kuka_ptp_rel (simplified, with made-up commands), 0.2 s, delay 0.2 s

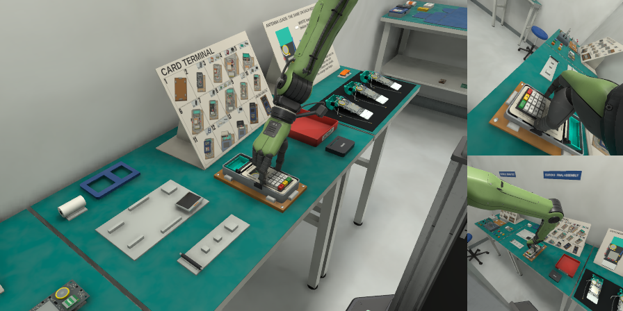R joints -53 54 84 7 53, 171 -476 872, 0 0 -100, 100 2 0, 36, tips 15 11 124, 15 82 125, 6 43 74, -10 40 66. Torso joints 912. Base. Camera 804 -78 1443, -63 -52 -57, -64 77 0

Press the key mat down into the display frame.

PTP_REL {A1 0.08, A2 -0.02, A3 -0.09, A4 0.05, A5 -0.01}
GRIP(36.4)
